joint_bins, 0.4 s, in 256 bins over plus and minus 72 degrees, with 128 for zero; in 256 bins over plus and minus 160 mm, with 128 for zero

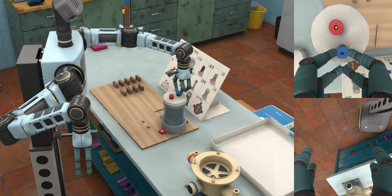R joints 109 147 -81 137 -87 115 79, 132 -490 318, 0 0 -100, 0 100 0, 112, tips 19 -66 131, 19 66 131, -19 66 131, -19 -66 131. L joints 85 13 -86 53 -95 89 149, 593 92 227, -1 -1 -100, -31 95 -1, 17, tips 19 15 131, 19 -18 131, -19 -5 127, -19 5 127. Torso joints 827. Base. Camera 248 -1570 1248, 8 84 -53, 100 -10 0

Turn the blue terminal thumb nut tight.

128 128 128 128 128 128 128 255 128 128 128 128 128 128 128 128 128 128 128 128 129 124 126 126 129 128 47 5 128 129 129 128 128 128 128 128 128 128 128 128 128 128 128 128
